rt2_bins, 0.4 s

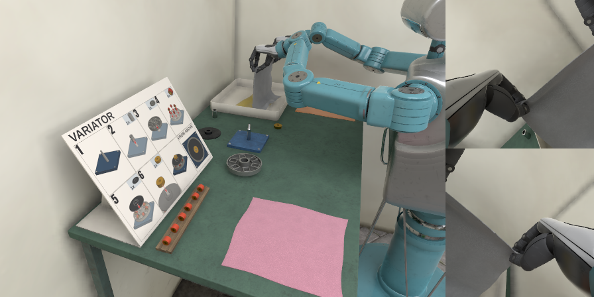R 789 -165 194, 46 10 -88, 86 19 47, 0, tips 16 32 123, 22 45 124, 5 46 125. L 746 31 194, 46 10 -88, -86 -19 -47, 0, tips 16 -34 123, 20 -46 124, 4 -44 124. Base. Camera -37 1072 565, 59 -63 -50, -73 -68 0

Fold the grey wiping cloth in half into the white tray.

0 112 124 151 126 136 128 255 128 128 128 128 128 128 128 128 128 112 125 151 126 136 129 255 128 128 128 128 128 128 128 128 128 128 128 128
